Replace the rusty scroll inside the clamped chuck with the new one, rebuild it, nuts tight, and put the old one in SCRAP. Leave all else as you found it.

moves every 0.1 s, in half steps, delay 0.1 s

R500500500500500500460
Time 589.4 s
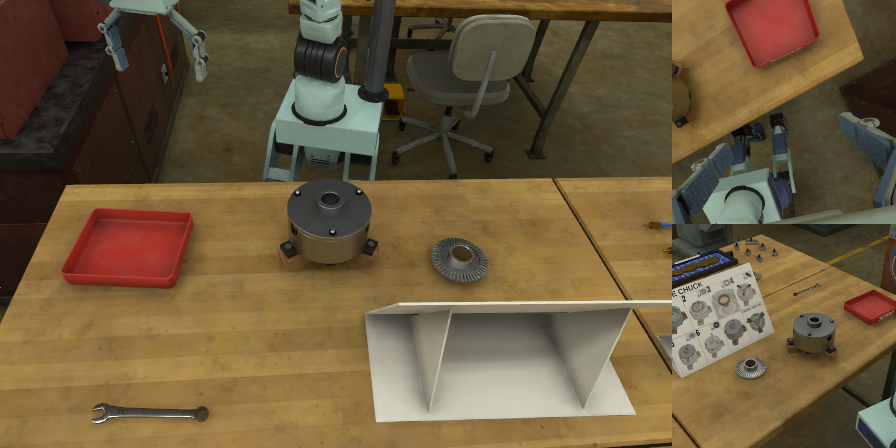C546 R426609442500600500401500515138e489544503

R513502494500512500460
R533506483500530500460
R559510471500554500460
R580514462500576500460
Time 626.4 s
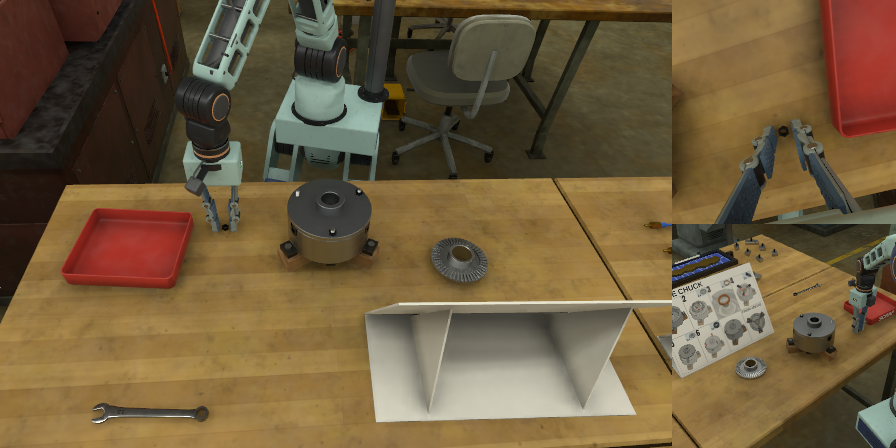C546 R452673411500600500400500493024e484553476

hold
R503474500500508500500
R506444500500520500500
R514412501500546500500
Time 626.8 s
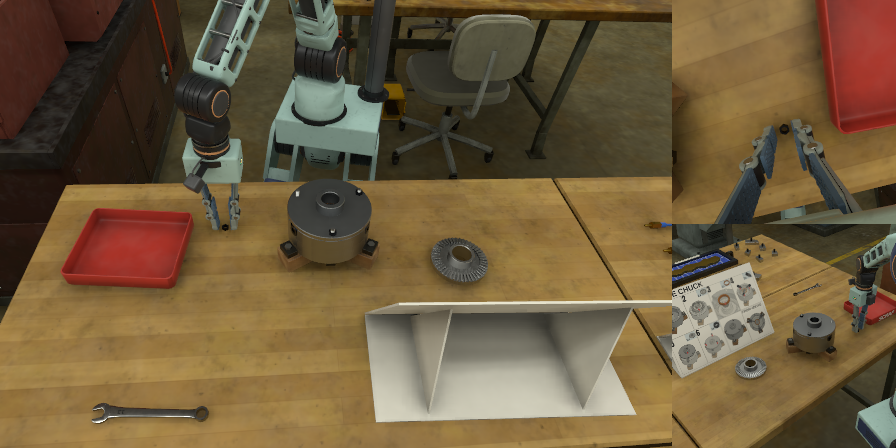C546 R453669411500600500400500497024e484552477

R527396501500570500500
R551392502500584500500
R574400501500588497500
R593420502500588497500
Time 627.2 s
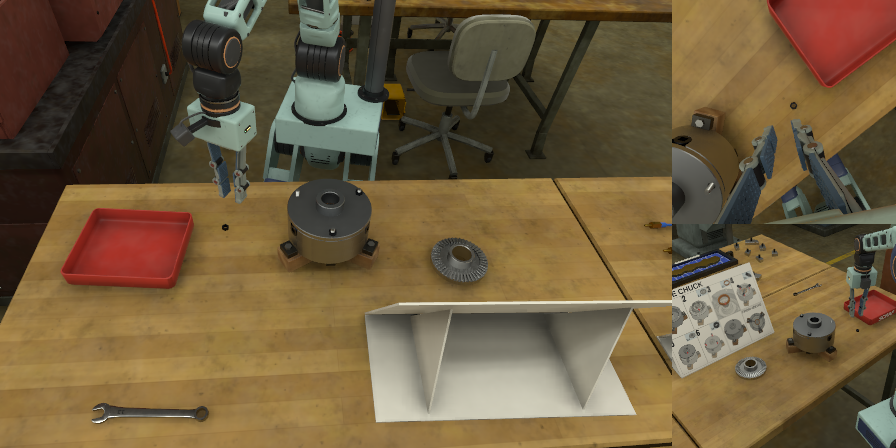C546 R461647411499600499412500548024e490547487

R608440504502588499500
R620458503502590499500
R622474502502588499500
R626486504500590497500
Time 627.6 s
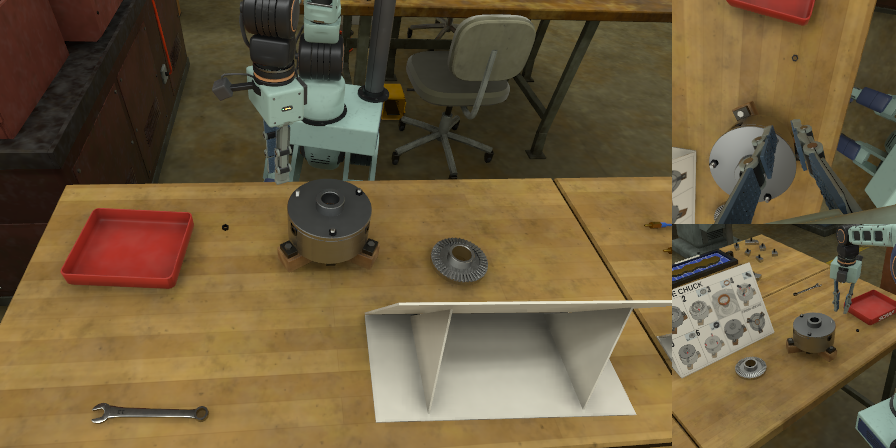C546 R488635412499600500468500595024e497545497

R626496504500588497500
R623506504500586497500
R613518501500578497500
R582528501500556497500
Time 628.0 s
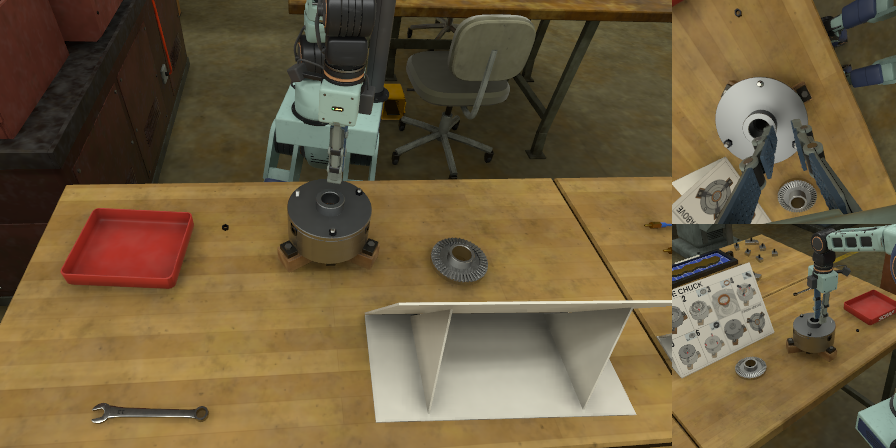C546 R511635412499600500523500597024e500544498

R545534501502530499500
R517522501
R506508500499502498500
R500500500
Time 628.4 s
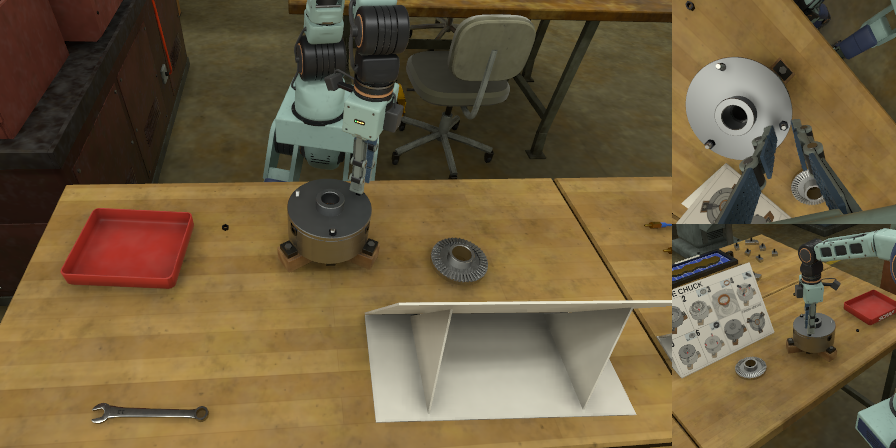C546 R520640412499600500542500591024e503545494

hold
hold
hold
R498512501500504500500
R498522501500508500500
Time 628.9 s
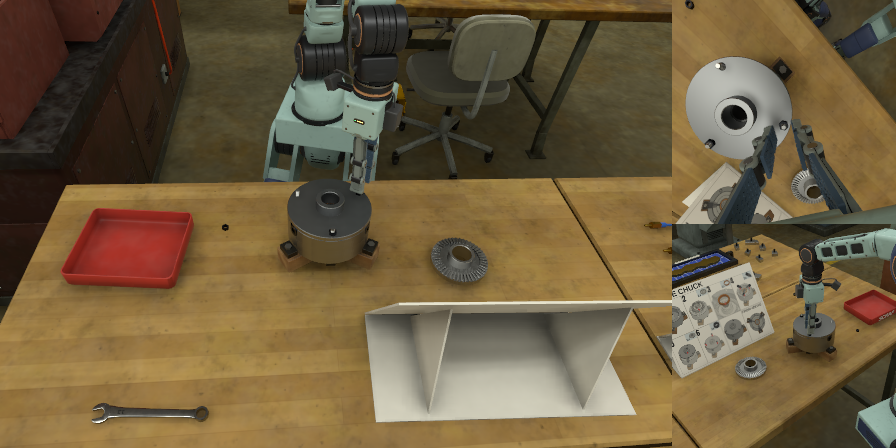C546 R520640412500600500542500591024e503545495

R498526501
R498522501
R500514500
hold
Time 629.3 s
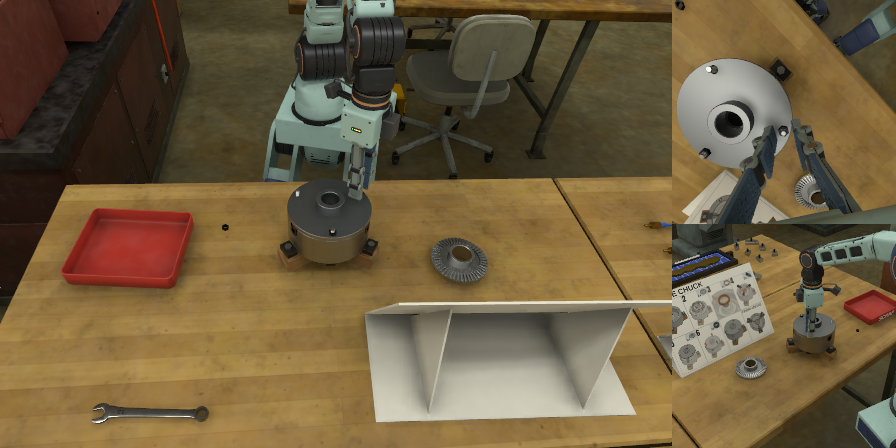C546 R520645413500600500545500589024e503545494

hold
R500502500
R500500500500500500490
R500498500500500500490
R500498500500500500490
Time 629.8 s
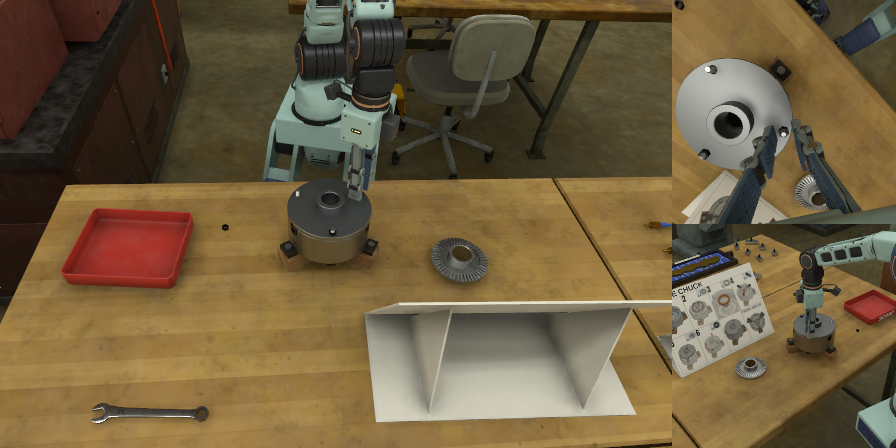C546 R520645413500600500545500589020e503545494

R500498500500500500484
R500500500
hold
hold
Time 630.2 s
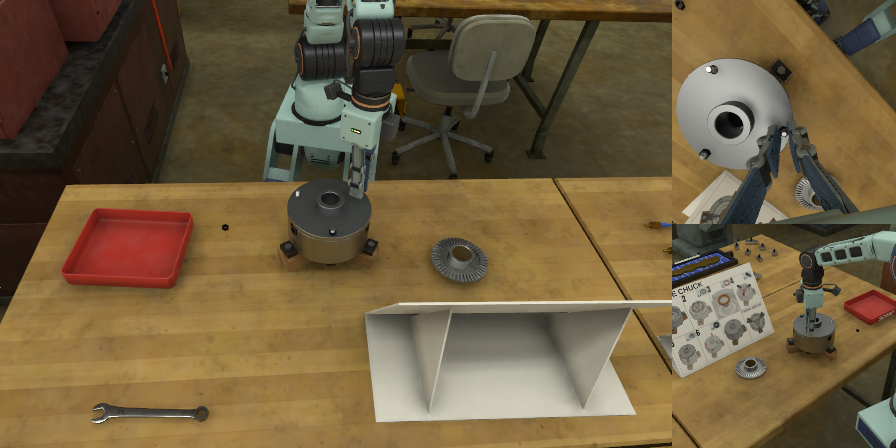C546 R520645412500600500545500589012e503545494

hold
hold
hold
R500500500500456500500
R500500500500412500500
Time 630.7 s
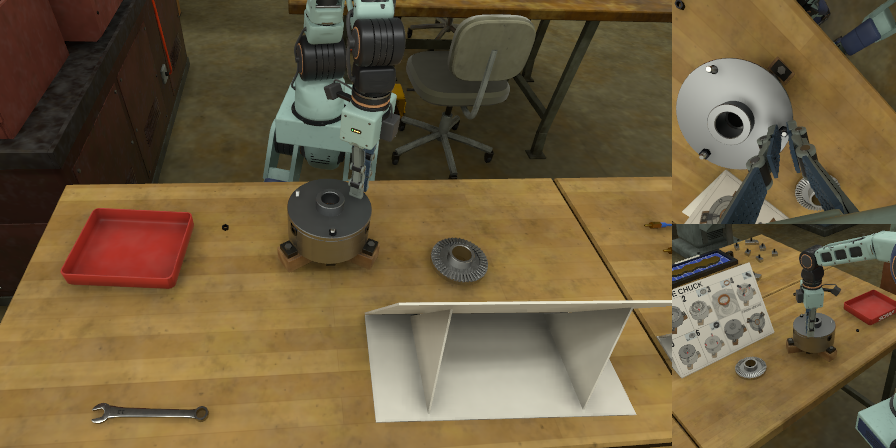C546 R520645412500600500542500591012e503545494

R500500500500398500500
R500500500500396500500
R500500500500396500500
R501500502500394500500
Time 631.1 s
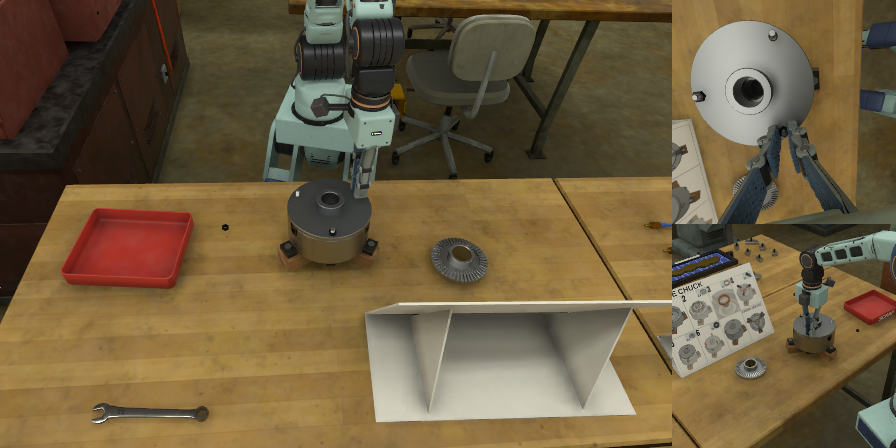C546 R520645412500600500466500594012e502545494

R501500502500394500500
R501500502500396500500
R501500502500394500500
R501500502500394500500
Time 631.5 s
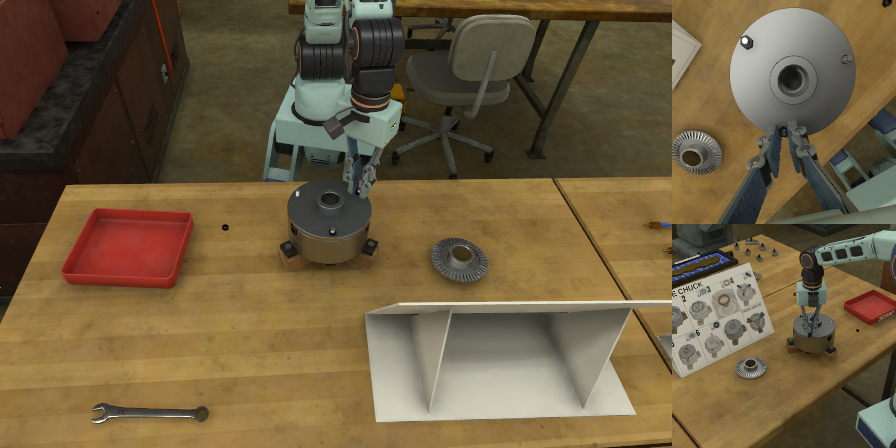C546 R520645412500600500409500543012e501545493

R500500503498396501500
R500500503498394501500
R498500501501396502500
R498500501501396502500
